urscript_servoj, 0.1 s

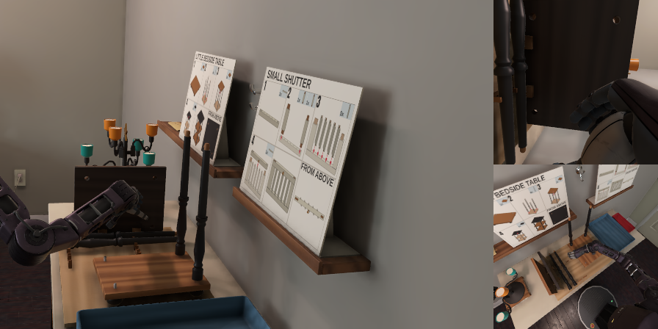R joints 32 36 -27 98 84 -52 -94, 561 -88 172, 73 27 -63, -21 96 18, 45, tips 13 11 104, 17 68 105, 4 68 105, -11 68 102, -23 70 92. Torso joints 685. Base. Camera 66 -1574 707, 48 85 -23, 88 -47 9
servoj([0.5537, 0.6197, -0.4786, 1.7060, 1.4590, -0.9153, -1.6441])
rq_move(114)
set_thumb([0.013, 0.011, 0.104])
set_index([0.017, 0.068, 0.105])
set_middle([0.004, 0.068, 0.105])
set_ring([-0.011, 0.068, 0.102])
set_little([-0.023, 0.070, 0.092])
set_torso([0.685])
set_base([0.000, 0.000, 0.0000])

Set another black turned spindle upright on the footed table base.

servoj([0.6018, 0.5858, -0.5464, 1.7055, 1.3837, -0.9833, -1.4064])
set_index([0.017, 0.069, 0.105])
set_ring([-0.011, 0.069, 0.102])
set_little([-0.023, 0.069, 0.092])
